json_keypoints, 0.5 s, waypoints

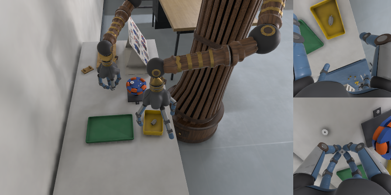R 749 -241 78, 1 0 -100, 36 93 0, 16, tips 0 -18 178, 18 -1 177, 1 18 178, -18 0 177. L 791 177 183, 7 15 -99, -92 39 -1, 148, tips 0 84 179, 146 0 158, 0 -84 179, -146 0 157. Base. Camera 1259 535 991, -49 -45 -75, -69 72 2
{"right": {"points": [748.2, -241.4, 198.4, 742.5, -258.3, 78.4, 755.7, -224.4, 78.5], "thumb": [0.0, -17.6, 177.6], "index": [17.8, -0.6, 177.3], "middle": [0.9, 18.4, 177.8], "ring": [-18.4, 0.4, 177.3]}, "left": {"points": [782.2, 159.1, 301.7, 713.4, 210.0, 182.8, 868.1, 144.3, 184.0], "thumb": [0.0, 84.0, 179.2], "index": [145.7, 0.0, 157.8], "middle": [0.1, -83.7, 178.6], "ring": [-146.1, 0.0, 157.5]}, "base": [0.0, 0.0, 0.000]}

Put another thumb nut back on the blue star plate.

{"right": {"points": [727.4, -212.3, 266.7, 732.7, -221.0, 146.7, 721.0, -202.6, 146.8], "thumb": [0.0, -5.0, 170.1], "index": [-0.2, 0.4, 167.3], "middle": [-1.2, -0.6, 166.8], "ring": [-0.4, -0.7, 167.3]}, "left": {"points": [782.1, 158.8, 301.8, 713.3, 209.8, 183.0, 868.1, 144.1, 184.1], "thumb": [0.0, 84.1, 179.2], "index": [146.3, 0.0, 157.7], "middle": [0.1, -83.3, 178.6], "ring": [-145.9, 0.0, 158.2]}, "base": [0.1, 0.0, 0.000]}
